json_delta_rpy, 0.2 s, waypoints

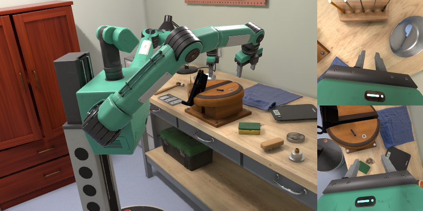R 588 213 1095, -10 49 -87, 79 57 23, 66. L 402 727 924, -10 2 -99, 9 100 1, 29. Camera 521 -1220 1536, -22 90 -38, 98 19 -11

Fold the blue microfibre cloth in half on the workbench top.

{"right": {"position": {"x": 27.5, "y": 46.0, "z": -59.2}, "rotation": {"roll": 6.8, "pitch": 5.7, "yaw": -13.9}, "grip": 0.53}, "left": {"position": {"x": 24.9, "y": -43.6, "z": -7.8}, "rotation": {"roll": 0.0, "pitch": 0.7, "yaw": -0.2}, "grip": 0.29}}
